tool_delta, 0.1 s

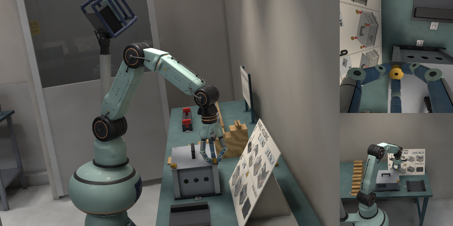R 90 622 1661, 0 100 1, -88 0 47, 22, tips 0 -19 146, 15 10 146, -17 9 146. Base. Camera 1636, -3 24 97, 99 13 0

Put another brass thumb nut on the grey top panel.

R500500500500500500507t500496500i503503500m496502500
